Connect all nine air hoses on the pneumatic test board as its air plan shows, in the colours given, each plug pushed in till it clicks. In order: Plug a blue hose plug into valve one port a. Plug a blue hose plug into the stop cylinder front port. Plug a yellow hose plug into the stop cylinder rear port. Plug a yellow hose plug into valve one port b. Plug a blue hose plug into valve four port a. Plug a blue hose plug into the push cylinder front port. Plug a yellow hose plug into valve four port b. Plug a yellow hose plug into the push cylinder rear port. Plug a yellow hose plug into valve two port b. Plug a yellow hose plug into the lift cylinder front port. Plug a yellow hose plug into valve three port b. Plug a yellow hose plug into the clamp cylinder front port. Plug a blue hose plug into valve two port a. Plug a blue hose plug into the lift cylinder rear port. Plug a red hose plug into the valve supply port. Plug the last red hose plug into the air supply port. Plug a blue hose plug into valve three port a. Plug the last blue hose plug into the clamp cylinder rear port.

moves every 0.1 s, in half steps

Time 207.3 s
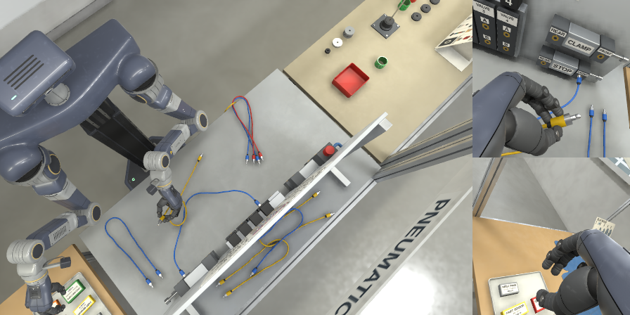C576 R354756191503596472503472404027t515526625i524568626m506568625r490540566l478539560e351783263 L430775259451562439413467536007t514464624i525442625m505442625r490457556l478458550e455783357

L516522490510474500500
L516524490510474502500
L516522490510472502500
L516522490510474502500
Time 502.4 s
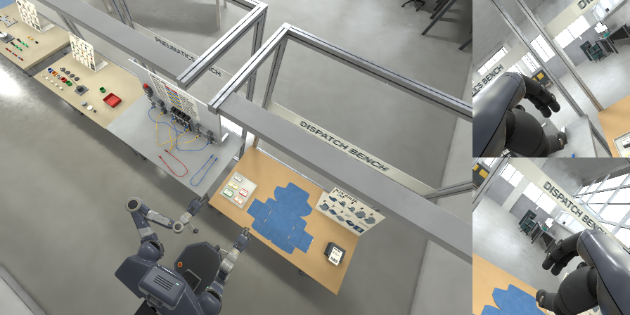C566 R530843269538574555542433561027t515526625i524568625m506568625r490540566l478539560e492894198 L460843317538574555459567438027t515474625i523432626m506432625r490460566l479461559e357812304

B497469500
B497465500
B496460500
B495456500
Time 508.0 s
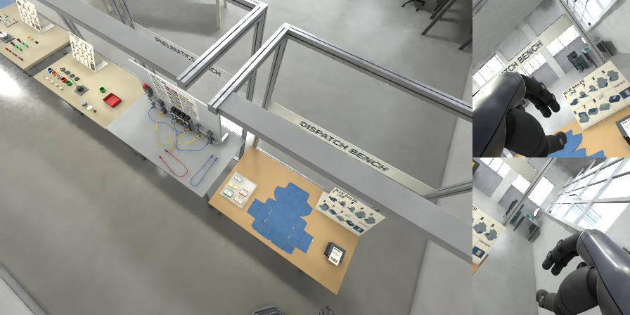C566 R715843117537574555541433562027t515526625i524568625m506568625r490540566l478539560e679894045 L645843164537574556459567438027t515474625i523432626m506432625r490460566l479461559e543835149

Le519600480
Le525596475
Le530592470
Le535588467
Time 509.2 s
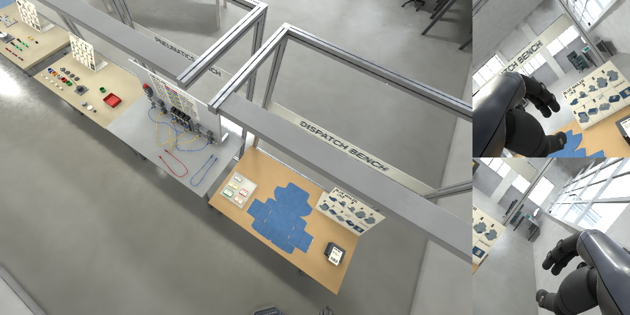C566 R715843117538574555541433562027t515526625i524568625m506568625r490540566l478539560e679894045 L645843164537574555459567438027t515474625i523432626m506432625r490460566l479461559e568885125

Le546532456
Le543526459
Le543520461
Le537516466
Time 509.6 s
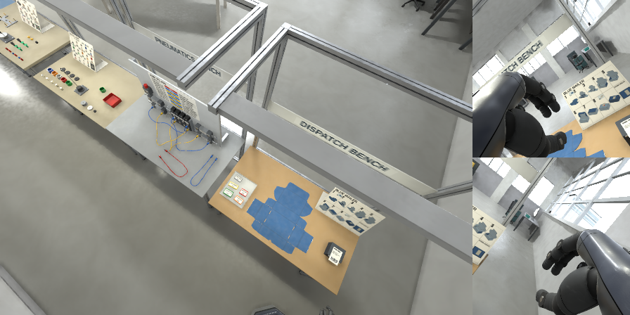C566 R715843117538574555541433562027t515526625i524568625m506568625r490540566l478539560e679894045 L645843164537574556459567438027t515474625i523432626m506432625r490460566l479461559e578891116

hold
hold
hold
hold
B500497503
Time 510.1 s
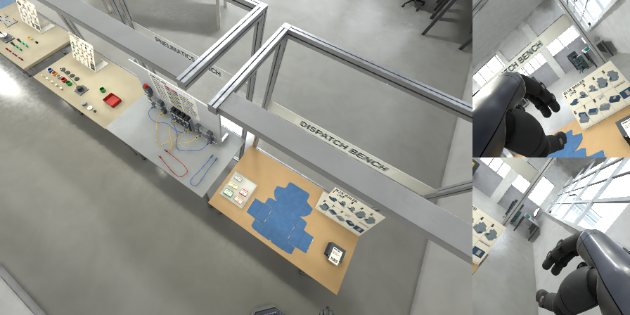C566 R715843117537574556541433562027t515526625i524568625m506568625r490540566l478539560e679894045 L645843164537574556459567438027t515474625i523432626m506432625r490460566l479461559e580892114

B499493507
B499488511
B499483514
B499478518
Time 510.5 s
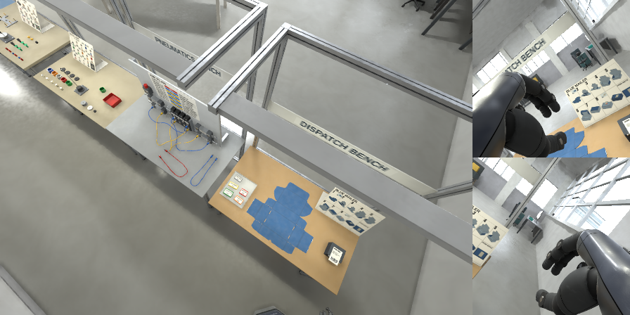C566 R716842117535574557539433563027t515526625i524568625m506568625r490540566l478539560e683894044 L644843162535574557461567437027t515474625i523432626m506432625r490460566l479461559e582892110

B499474523
B498471527
B498467530
B498462534
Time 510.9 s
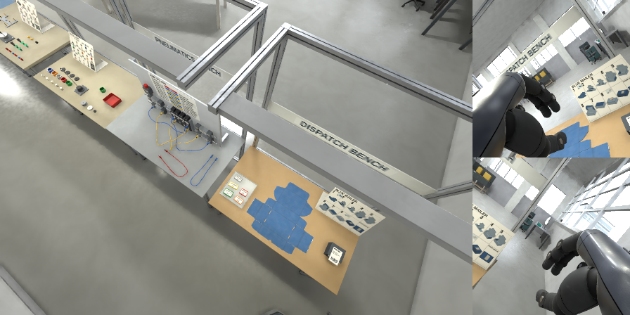C566 R720843118531574560534433566027t515526625i524568625m506568625r490540566l478539560e692894042 L645843156530574560467567434027t515474625i523432626m506432625r490460566l479461559e586892100

B498458537
B498454541
B499451544
B499448547
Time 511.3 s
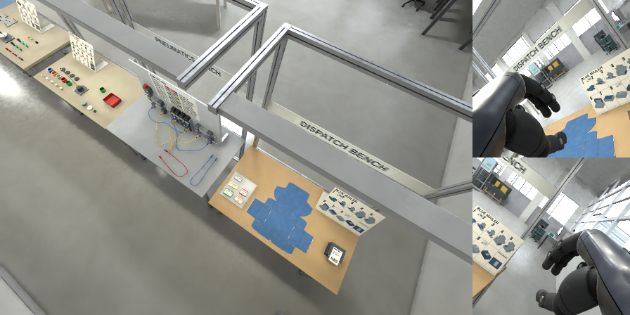C566 R727842119523574563525433570027t515526625i524568625m506568625r490540566l478539560e708894041 L647843147522574563476567430027t515474625i523432626m506432625r490460566l479461559e596892085

B498445549
B498442552
B498439554
B498436557
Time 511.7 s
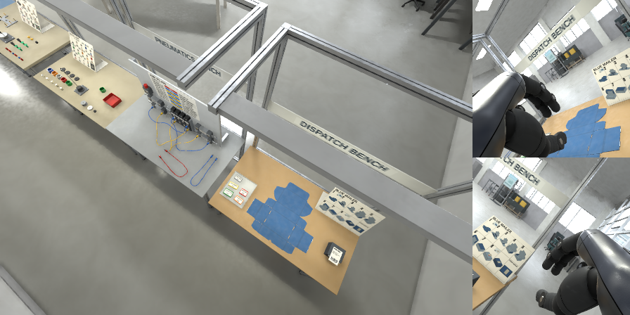C566 R734842122512574566513433573027t515526625i524568625m506568625r490540566l478539560e727894042 L650843137512574566487567427027t515474625i523432626m506432625r490460566l479461559e610892068

B499434559
B499433560
B499431561
B499429563
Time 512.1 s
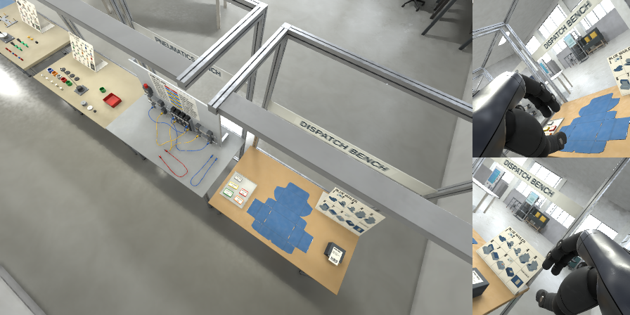C566 R742843128500574567499433574027t515526625i524568625m506568625r490540566l478539560e750894047 L657843127499574567501567426027t515474625i523432626m506432625r490460566l479461559e629892051

B499428564
B498428565
B498428565
B499427565
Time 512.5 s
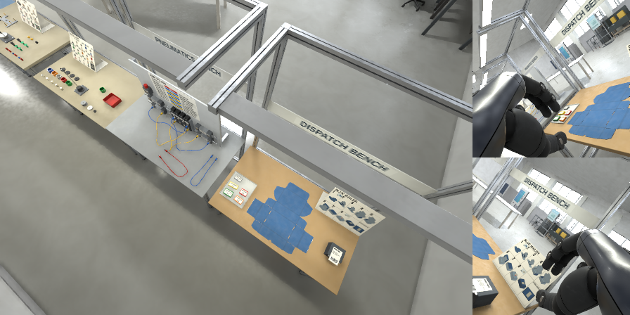C566 R748843133488574566487433573027t515526625i524568625m506568625r490540566l478539560e772894057 L665843118488574566514567427027t515474625i523432626m506432625r490460566l479461559e653892037

B499427565
B499428565
B499428564
B499429564
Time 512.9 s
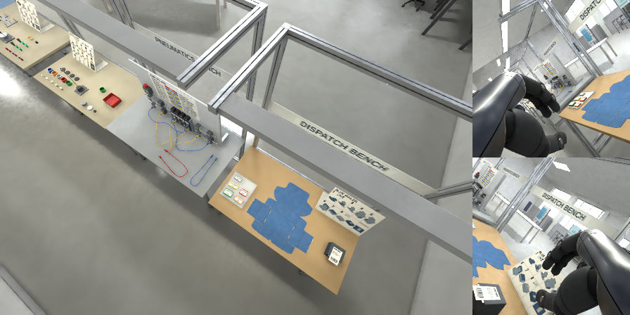C566 R754843143474574562471433568027t515526625i524568625m506568625r490540566l478539560e792894072 L676843109473574561530567432027t515474625i523432626m506432625r490460566l479461559e680892029

B498430563
B498432561
B499434559
B499436557
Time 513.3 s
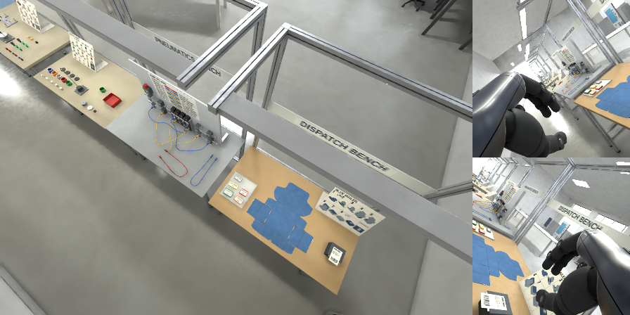C566 R757842151463574556459433562027t515526625i524568625m506568625r490540566l478539560e808894089 L687842104462574555542567439027t515474625i523432626m506432625r490460566l479461559e706892025

B498438555
B498441553
B499444551
B498446548
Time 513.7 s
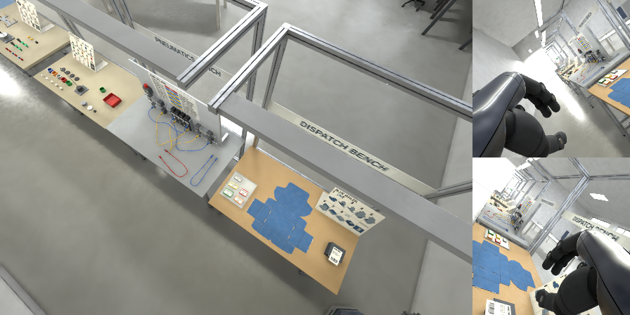C566 R759843159454574549449433554027t515526625i524568625m506568625r490540566l478539560e819894106 L697842101454574549551567446027t515474625i523432626m506432625r490460566l479461559e729892026

B498449545
B498453542
B498457538
B498461535
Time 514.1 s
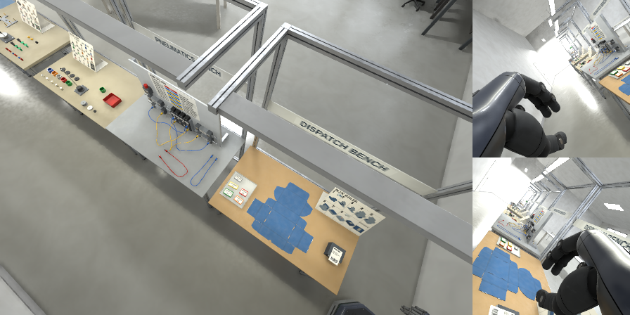C566 R760843165448574543443433548027t515526625i524568625m506568625r490540566l478539560e827894121 L706843100448574542557567453027t515474625i523432626m506432625r490460566l479461559e747892030

B499465532
B499469528
B498473524
B498477520
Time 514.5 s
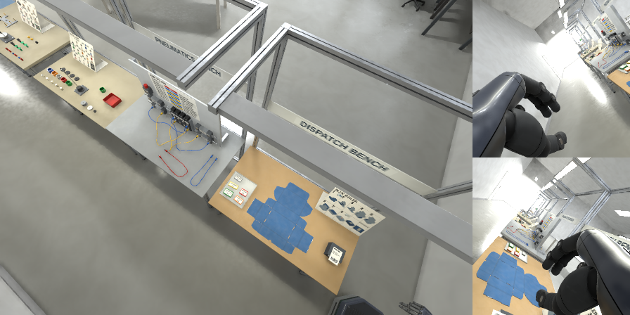C566 R759843169445574538439433543027t515526625i524568625m506568625r490540566l478539560e830894131 L711843100445574538561567458027t515474625i523432626m506432625r490460566l479461559e759892034

B499482516
B499487512
B499491509
B500495505
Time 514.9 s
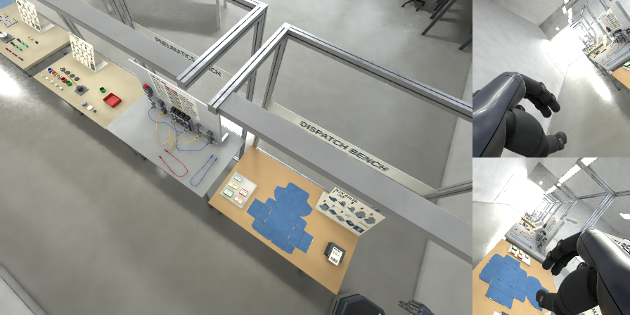C566 R759843171444574536438433540027t515526625i524568625m506568625r490540566l478539560e831894136 L713843100444574536562567460027t515474625i523432626m506432625r490460566l479461559e764892036

B500497501
B500495499
B500490500
B500484500
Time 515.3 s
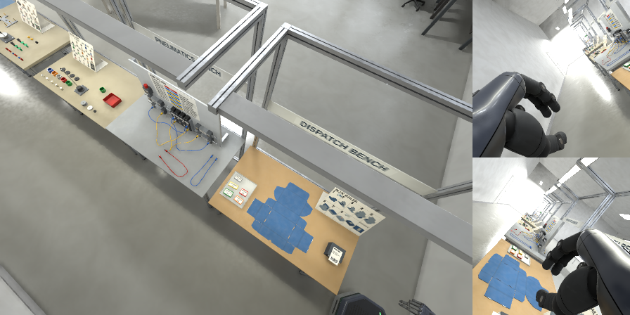C566 R760842172444574537438433540027t515526625i524568625m506568625r490540566l478539560e832894138 L714843101444574536563567460027t515474625i523432626m506432625r490460566l479461559e765892038

B500478500
B500473500
B500469500
B500465500
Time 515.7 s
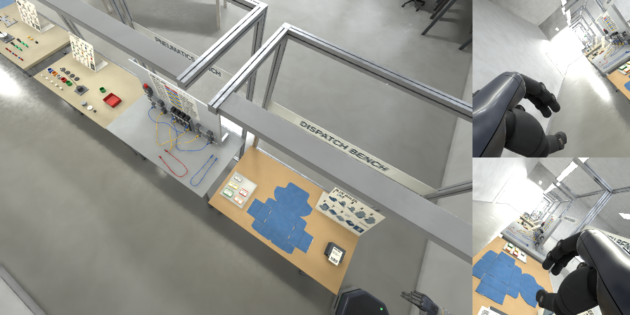C566 R767843184444574537438433540027t515526625i524568625m506568625r490540566l478539560e839894147 L721843113444574536562567460027t515474625i523432626m506432625r490460566l479461559e771892047

B500460500
B500455500
B500451500
B500447500
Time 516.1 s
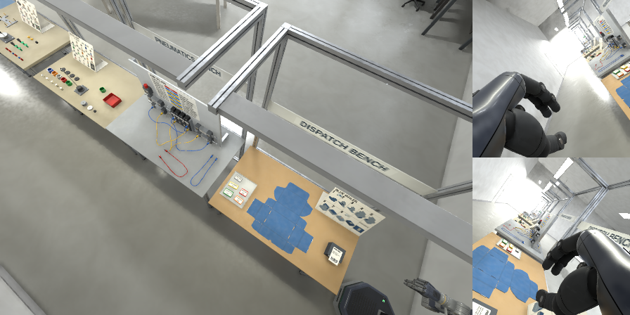C566 R778843200444574537438433540027t515526625i524568625m506568625r490540566l478539560e849894164 L732843129444574536563567460027t515474625i523432626m506432625r490460566l479461559e782892064

B500444500
B500441500
B500438500
B500435500
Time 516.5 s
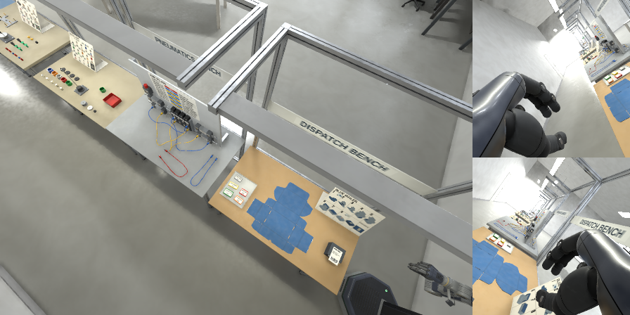C566 R792843223444574537438433540027t515526625i524568625m506568625r490540566l478539560e863894185 L746843152444574536563567460027t515474625i523432626m506432625r490460566l479461559e796892085

B500433500
B500432500
B500430500
B500429500
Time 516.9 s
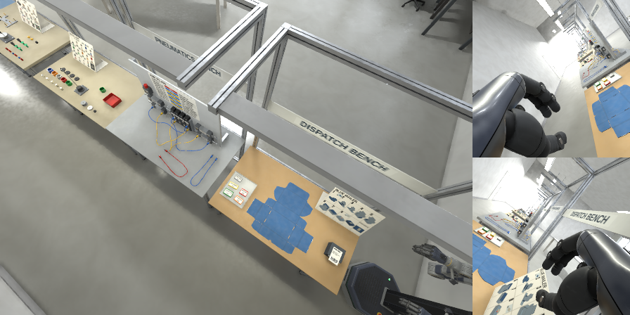C566 R807843245444574537438433540027t515526625i524568625m506568625r490540566l478539560e879894211 L761843174444574536563567460027t515474625i523432626m506432625r490460566l479461559e812892111

B500428500
B500428500
B500429500
B500429500
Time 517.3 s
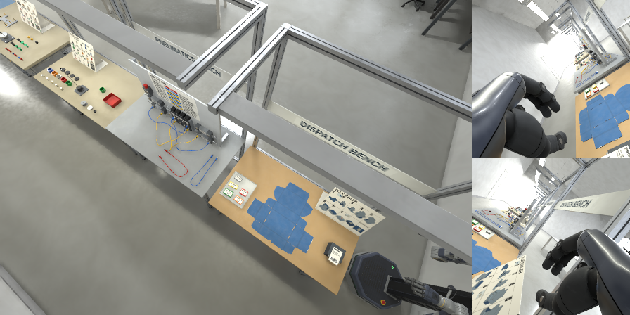C566 R824843272444574536438433540027t515526625i524568625m506568625r490540566l478539560e896894237 L778843201444574536563567460027t515474625i523432626m506432625r490460566l479461559e829892137

B500430501
B500431501
B500433500
B500435500
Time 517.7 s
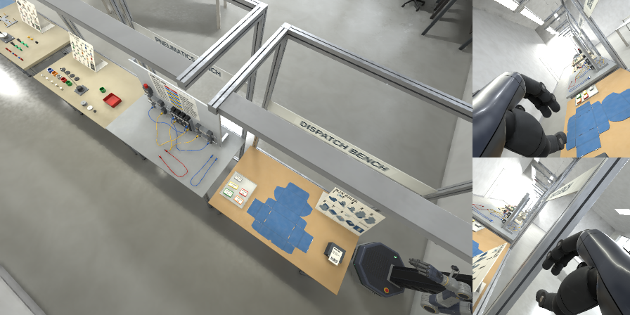C566 R842843301444574536438433540027t515526625i524568625m506568625r490540566l478539560e912894263 L796843230444574536563567460027t515474625i523432626m506432625r490460566l479461559e845892163

B500438500
B500441500
B500444500
B500447500
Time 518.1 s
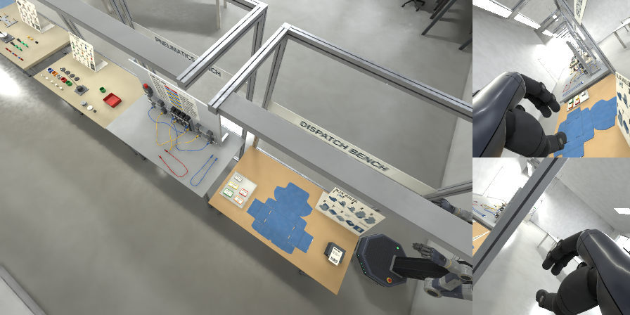C566 R856843322444574536438433540027t515526625i524568625m506568625r490540566l478539560e927894285 L810843251444574536563567460027t515474625i523432626m506432625r490460566l479461559e859892185

B500451500
B500455500
B500459500
B500464500
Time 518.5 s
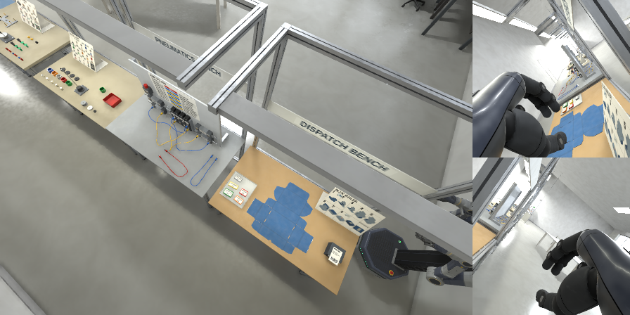C566 R865843337444574536438433540027t515526625i524568625m506568625r490540566l478539560e937894302 L819843266444574536563567460027t515474625i523432626m506432625r490460566l479461559e870892202

B500469500
B500473500
B500478500
B500484500
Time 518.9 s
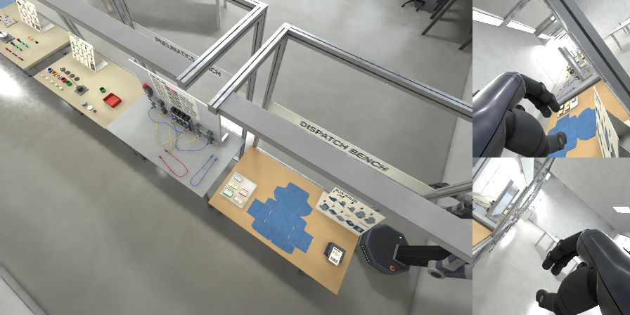C566 R872843348444574536438433540027t515526625i524568625m506568625r490540566l478539560e944894312 L826843277444574536563567460027t515474625i523432626m506432625r490460566l479461559e877892212

B500489500
B500494500
B500497501
B500496504
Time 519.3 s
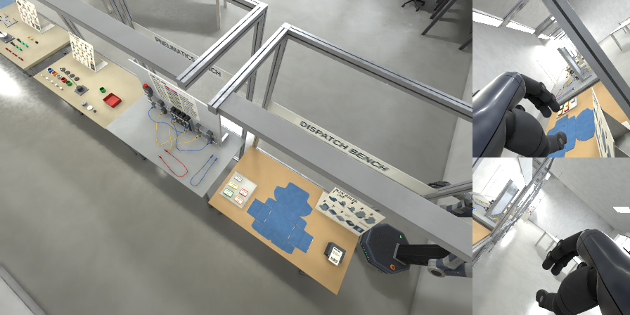C566 R873843350444574536438433540027t515526625i524568625m506568625r490540566l478539560e946894315 L827843278444574536563567460027t515474625i523432626m506432625r490460566l479461559e879892215

B500492508
B500487512
B500482516
B500477520
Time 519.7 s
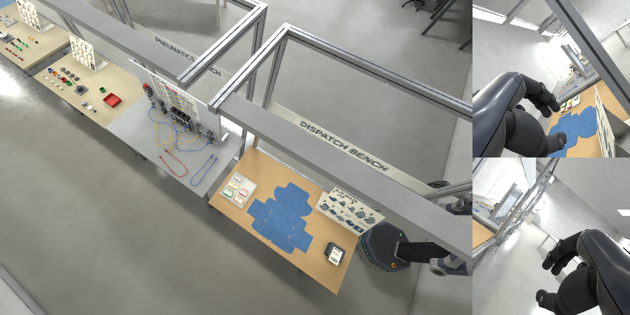C566 R872843351442574534436433537027t515526625i524568625m506568625r490540566l478539560e946894319 L829843278442574534564567463027t515474625i523432626m506432625r490460566l479461559e883892217

B500473524
B501469528
B501465531
B501461535
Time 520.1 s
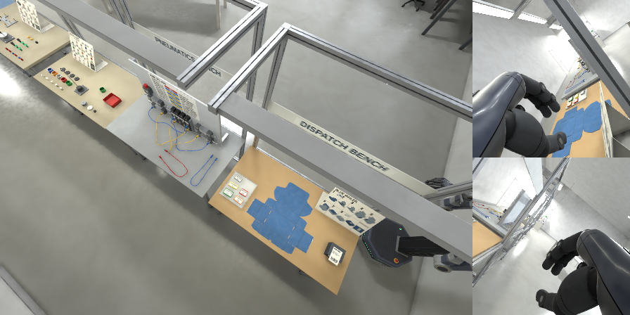C566 R870843356440574529433433532027t515526625i524568625m506568625r490540566l478539560e947894330 L834843280439574528567567469027t515474625i523432626m506432625r490460566l479461559e892892223

B500458539
B501454542
B501450545
B502446548
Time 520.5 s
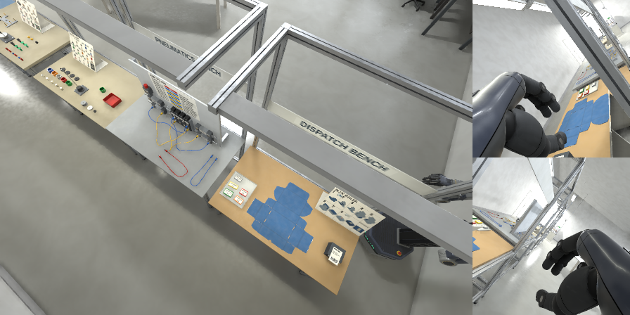C566 R867842362436574521429433522027t515526625i524568625m506568625r490540566l478539560e947894346 L842843282436574520571567478027t515474625i523432626m506432625r490460566l479461559e906892233

B502444550
B502441553
B502439556
B502436558
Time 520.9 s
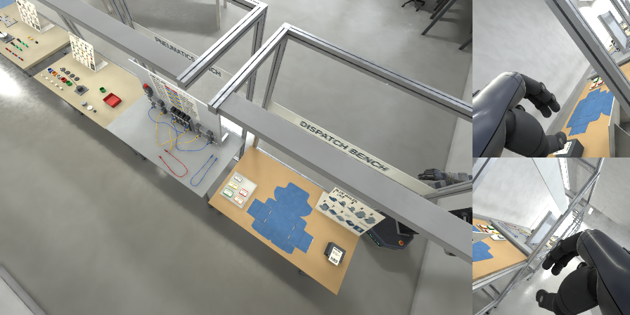C566 R863843369434574511427433512027t515526625i524568625m506568625r490540566l478539560e943894366 L849843286434574511573567488027t515474625i523432626m506432625r490460566l479461559e921892248

B502434559
B503432561
B503431562
B503430563
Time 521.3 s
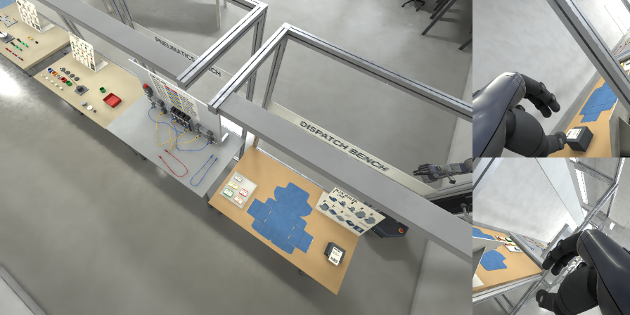C566 R855843378433574497426433497027t515526625i524568625m506568625r490540566l478539560e935894389 L859843293433574497574567504027t515474625i523432626m506432625r490460566l479461559e936892268

B503429564
B503428565
B503428565
B504428565
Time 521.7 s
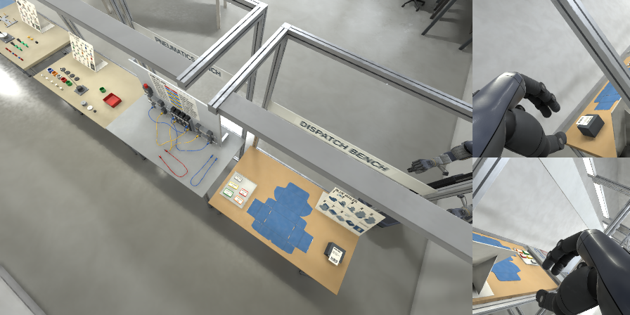C566 R846842384435574484428433482027t515526625i524568625m506568625r490540566l478539560e922894410 L867842302435574484572567518027t515474625i523432626m506432625r490460566l479461559e947892292

B504428565
B503428565
B503429564
B503431563
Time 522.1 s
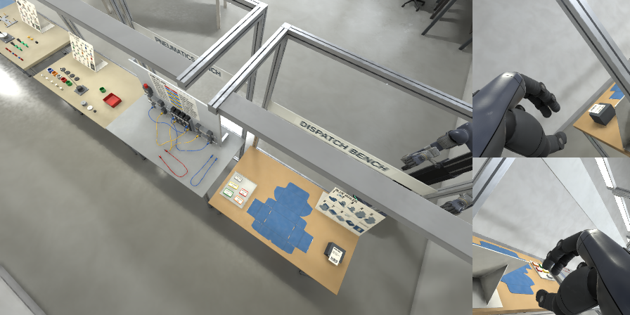C566 R836843388439574471433433468027t515526625i524568625m506568625r490540566l478539560e905894429 L872843312440574471567567532027t515474625i523432626m506432625r490460566l479461559e953892318

B503432561
B502434560
B502436558
B502438556
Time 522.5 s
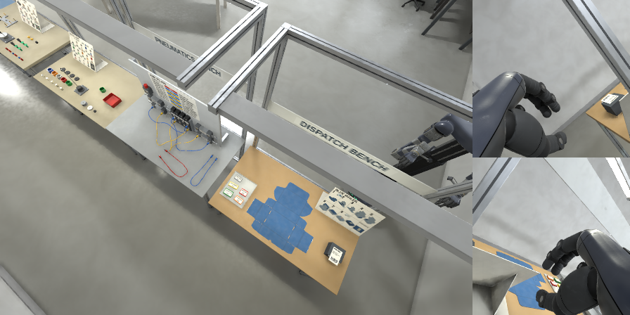C566 R826843390446574461440433457027t515526625i524568625m506568625r490540566l478539560e887894443 L875843322446574461560567544027t515474625i523432626m506432625r490460566l479461559e954892343

B502440554
B502443552
B502445549
B501448546
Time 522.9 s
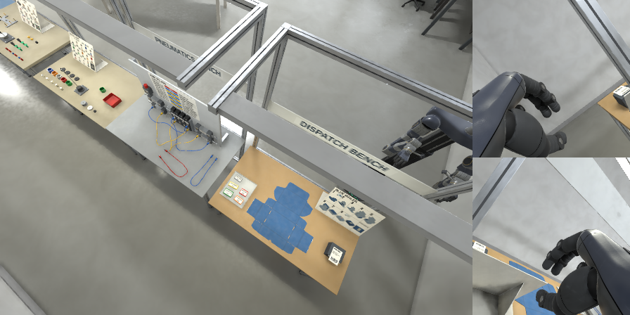C566 R817843390452574453447433448027t515526625i524568625m506568625r490540566l478539560e869894453 L877843330453574453552567553027t515474625i523432626m506432625r490460566l479461559e951892364

B501452543
B501456540
B501460536
B501464533
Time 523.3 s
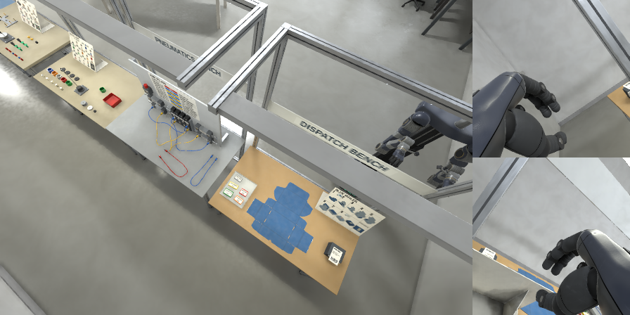C566 R810843390458574447454433442027t515526625i524568625m506568625r490540566l478539560e854894458 L877843337459574447546567558027t515474625i523432626m506432625r490460566l479461559e946892380

B500468529
B500472526
B500476522
B500480518
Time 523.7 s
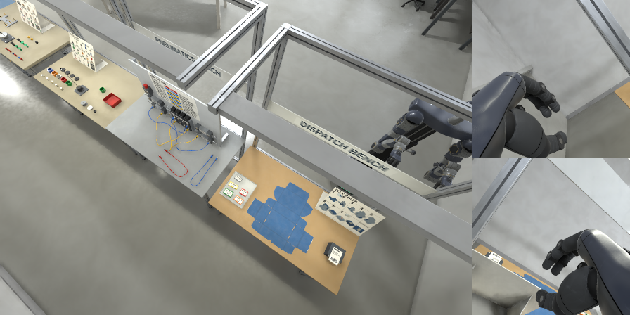C566 R806843389463574444458433439027t515526625i524568625m506568625r490540566l478539560e844894460 L877843341463574444541567562027t515474625i523432626m506432625r490460566l479461559e942892390

B500485513
B500490509
B500494505
hold
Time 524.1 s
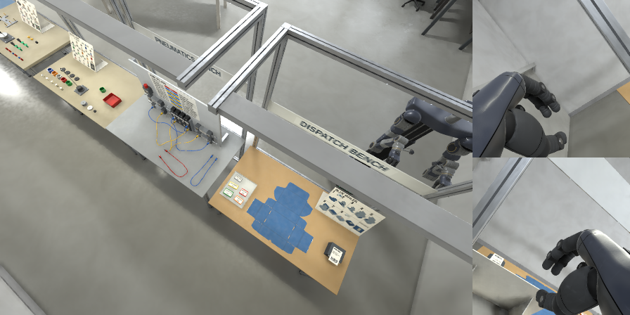C566 R805843388464574444460433438027t515526625i524568625m506568625r490540566l478539560e840894461 L876843343464574443540567563027t515474625i523432626m506432625r490460566l479461559e940892394

B500497500
B500493500
B500488500
B500484500
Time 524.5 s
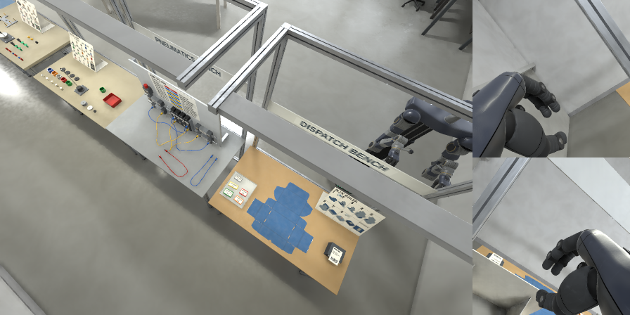C566 R804842389464574444460433437027t515526625i524568625m506568625r490540566l478539560e837894462 L875843344464574444540567563027t515474625i523432626m506432625r490460566l479461559e938892396

B499479500
B499475500
B499471500
B500468500
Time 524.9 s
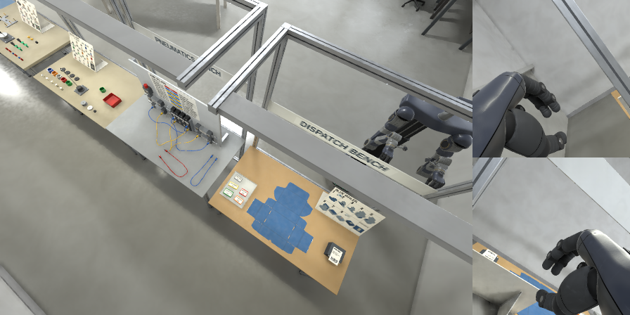C566 R793843397464574444460433437027t515526625i524568625m506568625r490540566l478539560e829894468 L864843351464574444540567563027t515474625i523432626m506432625r490460566l479461559e929892401

B500464500
B499460500
B499456500
B499453500
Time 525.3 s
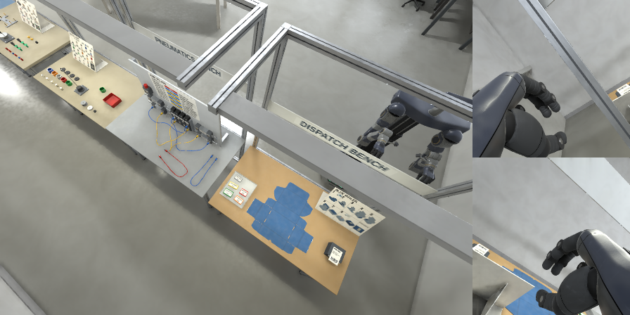C566 R778843406464574444460433437027t515526625i524568625m506568625r490540566l478539560e814894478 L849843361464574444540567563027t515474625i523432626m506432625r490460566l479461559e914892411

B499450500
B499447501
B499444501
B499441500
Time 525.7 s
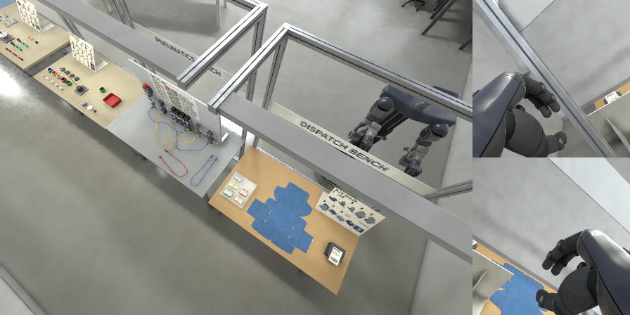C566 R761843418464574444460433437027t515526625i524568625m506568625r490540566l478539560e795894490 L832843372464574443540567563027t515474625i523432626m506432625r490460566l479461559e895892424

B499438500
B499436500
B499435500
B499433500
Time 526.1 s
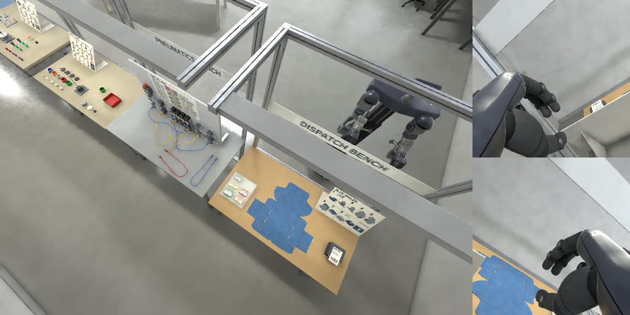C566 R734843435464574444460433437027t515526625i524568625m506568625r490540566l478539560e771894506 L805843390464574443540567563027t515474625i523432626m506432625r490460566l479461559e872892439

B499431500
B498430500
B498429500
B499428500
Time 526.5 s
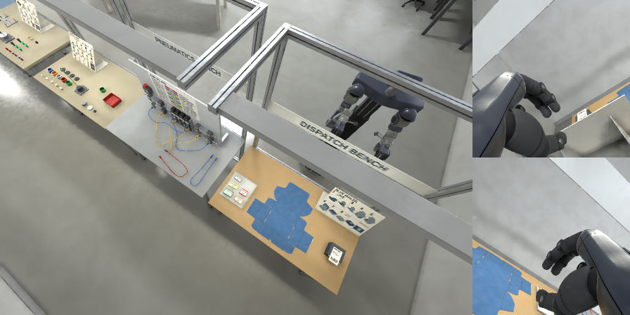C566 R712843450464574444460433437027t515526625i524568625m506568625r490540566l478539560e746894523 L783843404464574443540567563027t515474625i523432626m506432625r490460566l479461559e846892456

B499427500
B499427500
B499427500
B499427500
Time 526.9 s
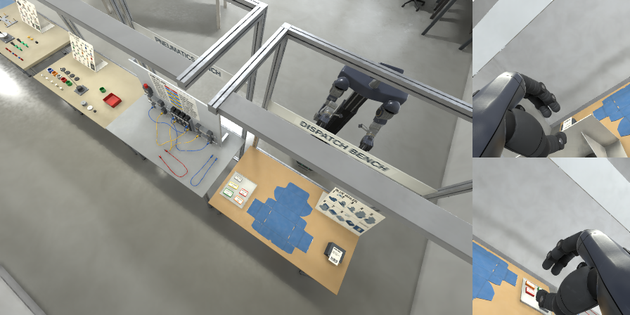C566 R681843470464574444460433437027t515526625i524568625m506568625r490540566l478539560e719894540 L752843424464574443540567563027t515474625i523432626m506432625r490460566l479461559e819892474

B498428501
B498429501
B499430500
B499431500
